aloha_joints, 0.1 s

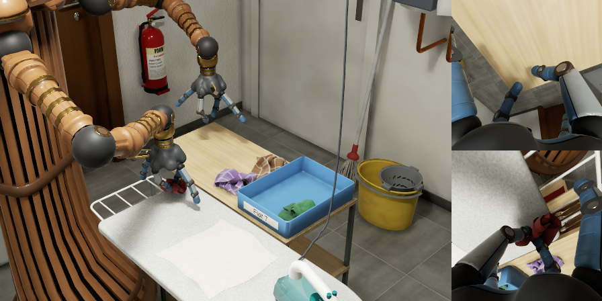R joints 33 74 -118 122 61 -72 22, 444 -19 927, -1 7 -100, 25 97 6, 2, tips 0 2 175, 116 0 177, 0 24 175, -116 0 177. L joints 92 77 -116 132 63 -81 127, 417 412 979, 0 0 -100, -15 -99 0, 34, tips 0 27 179, 146 0 157, 0 -27 179, -146 0 158. Torso joints 489. Base. Camera 1269 -1575 2124, -32 80 -52, 93 36 -2
[1.600, 1.344, -2.020, 2.308, 1.091, -1.410, 2.217, 0.17, 0.000, 0.027, 0.179, 0.146, 0.000, 0.157, 0.000, -0.027, 0.179, -0.146, 0.000, 0.158, 0.568, 1.294, -2.058, 2.138, 1.061, -1.264, 0.380, 0.01, 0.000, 0.002, 0.175, 0.116, 0.000, 0.177, 0.000, 0.024, 0.175, -0.116, 0.000, 0.177, 0.489, 0.000, 0.000, 0.000]

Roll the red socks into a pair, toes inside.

[1.601, 1.344, -2.020, 2.308, 1.091, -1.410, 2.217, 0.18, 0.000, 0.027, 0.179, 0.146, 0.000, 0.157, 0.000, -0.027, 0.179, -0.146, 0.000, 0.157, 0.546, 1.318, -2.028, 2.139, 1.116, -1.292, 0.354, 0.00, 0.000, 0.019, 0.162, 0.116, 0.000, 0.177, 0.000, -0.001, 0.160, -0.115, 0.000, 0.177, 0.489, 0.000, 0.000, 0.000]
